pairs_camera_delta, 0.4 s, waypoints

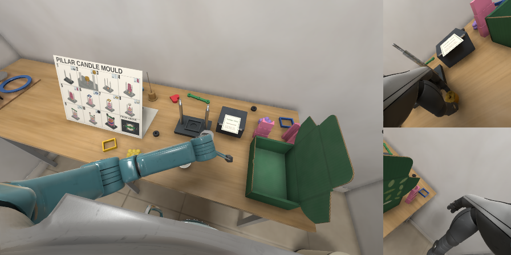R 560 57 414, 0 59 81, 22 -79 58, 96, tips 15 -12 123, 21 106 124, 4 106 125. L 64 91 672, 0 59 81, -13 80 -58, 17, tips 15 -24 125, 16 -69 125, 6 -43 74. Base. Head 12 54. Camera 617, 0 -59 -81

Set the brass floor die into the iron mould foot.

R: position x=+0 y=+0 z=+0 | L: position x=+0 y=+0 z=+0 grip=-17 thumb thumb_x=+1 thumb_y=-12 thumb_z=-3 index index_x=+1 index_y=+11 index_z=-2 middle middle_x=+1 middle_y=+0 middle_z=-3
